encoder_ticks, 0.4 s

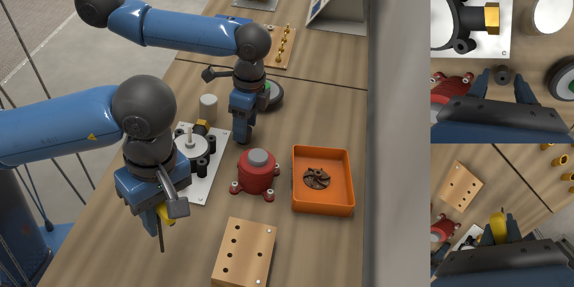R joints -12 10 103 0 -113 -137, 476 -129 159, 0 0 -100, -52 -86 0, 22. L joints 5 10 81 0 -91 -9, 496 251 38, 0 0 -100, 6 100 0, 54. Torso joints 831. Base. Camera 692 -474 711, -25 67 -70, 93 36 2
1907,2158,3221,2048,766,495,22,2104,2162,2966,2050,1014,1950,54,831,0,0,2048

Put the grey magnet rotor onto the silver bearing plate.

1907,2158,3222,2048,766,495,0,2105,2164,2937,2050,1042,1949,54,831,0,0,2048
